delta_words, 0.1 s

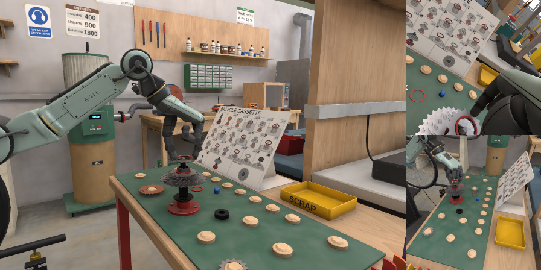R -49 174 695, 1 100 0, 93 -1 37, 27, tips 19 24 149, 20 87 150, 8 55 75, -13 51 67. Base. Camera 340, 0 18 98, 100 0 0

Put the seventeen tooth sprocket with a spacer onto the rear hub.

R left 3 down 15 away 1 tipleft 1 close 15t502519496i502482496m500500500r500500500 B500500500
